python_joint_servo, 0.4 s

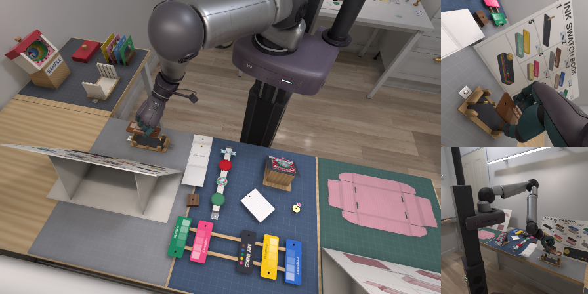R joints 16 81 -40 116 -34 -75 -5, 371 -301 948, 18 -44 -88, 95 32 3, 26, tips 16 18 125, 15 74 125, 6 45 63, -10 43 56, -22 42 50. Torso joints 927. Base. Camera 712 165 1644, -50 -24 -83, -49 87 4
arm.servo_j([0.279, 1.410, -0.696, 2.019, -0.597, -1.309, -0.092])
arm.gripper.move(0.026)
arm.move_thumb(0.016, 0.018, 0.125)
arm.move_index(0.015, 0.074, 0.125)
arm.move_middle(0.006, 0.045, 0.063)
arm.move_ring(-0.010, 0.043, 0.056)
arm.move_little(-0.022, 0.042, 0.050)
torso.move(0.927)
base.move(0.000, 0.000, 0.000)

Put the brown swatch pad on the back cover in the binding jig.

arm.servo_j([0.283, 1.455, -0.661, 1.995, -0.571, -1.301, -0.104])
arm.gripper.move(0.012)
arm.move_thumb(0.017, 0.028, 0.123)
arm.move_index(0.015, 0.065, 0.124)
arm.move_middle(0.006, 0.044, 0.063)
arm.move_little(-0.021, 0.042, 0.050)
